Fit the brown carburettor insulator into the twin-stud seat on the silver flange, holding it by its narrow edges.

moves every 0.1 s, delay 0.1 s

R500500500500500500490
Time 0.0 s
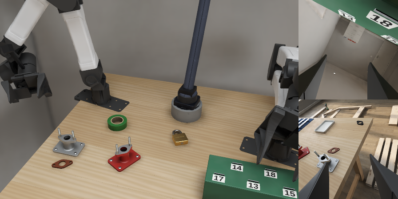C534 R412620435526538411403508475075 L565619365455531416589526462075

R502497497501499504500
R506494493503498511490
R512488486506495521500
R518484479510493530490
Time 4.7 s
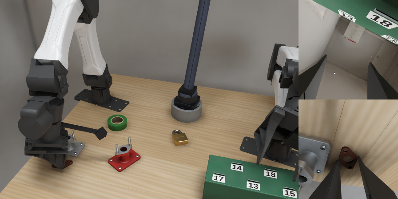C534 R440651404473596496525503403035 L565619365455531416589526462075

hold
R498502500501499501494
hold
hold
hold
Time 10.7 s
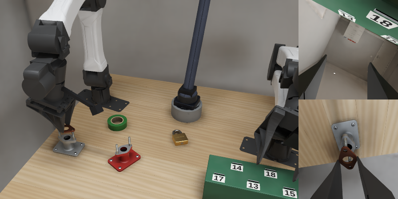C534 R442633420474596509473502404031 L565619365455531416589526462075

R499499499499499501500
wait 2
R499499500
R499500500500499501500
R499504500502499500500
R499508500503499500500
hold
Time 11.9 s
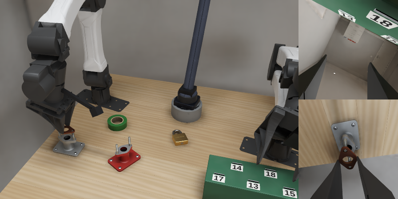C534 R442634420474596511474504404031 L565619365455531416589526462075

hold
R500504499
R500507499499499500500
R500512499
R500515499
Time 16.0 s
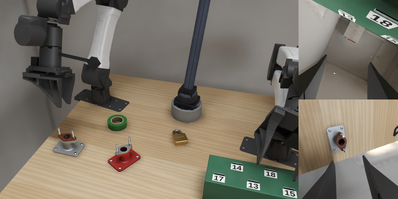C534 R443618425491592462480461410051 L565619365455531416589526462075

hold
hold
hold
hold
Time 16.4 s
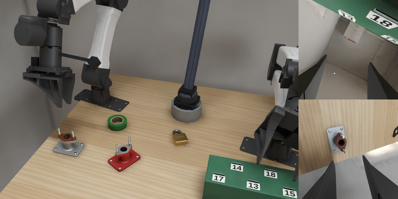C534 R443618425491592462481461410051 L565619365455531416589526462075

hold
hold
hold
hold
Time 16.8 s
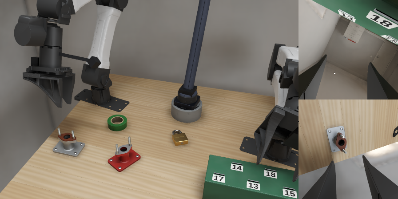C534 R443618425491592462481461410051 L565619365455531416589526462075

done
